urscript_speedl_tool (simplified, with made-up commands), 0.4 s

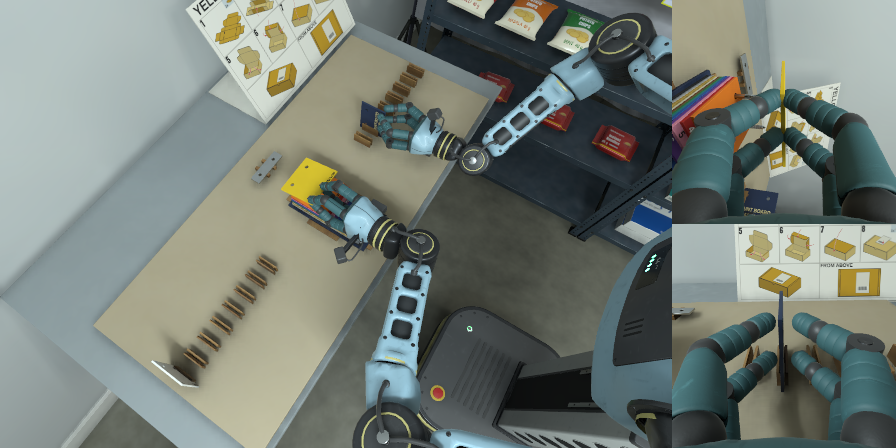R 108 753 598, -83 9 55, 55 1 83, 12, tips 19 -14 131, 19 14 131, -19 14 131, -19 -14 131. L -36 695 370, -77 17 61, -12 -98 13, 0, tips 19 5 130, 19 -8 131, -19 -7 130, -19 6 130. Base. Camera 1674, -1 91 41, 100 1 0

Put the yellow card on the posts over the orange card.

right: speedl(in_tool([0.000, 0.001, 0.000, 0.00, 0.00, 0.00]), a=5)
right: rq_move(229)
right: set_thumb([0.000, 0.000, 0.000])
right: set_index([0.000, 0.000, 0.000])
right: set_middle([0.000, 0.000, 0.000])
right: set_ring([0.000, 0.000, 0.000])
left: speedl(in_tool([-0.020, -0.024, 0.007, 0.00, -0.01, -0.02]), a=5)
left: rq_move(255)
left: set_thumb([0.000, 0.000, 0.000])
left: set_index([0.000, 0.000, 0.000])
left: set_middle([0.000, 0.000, 0.000])
left: set_ring([0.000, 0.000, 0.000])
set_base([0.000, 0.000, 0.000])
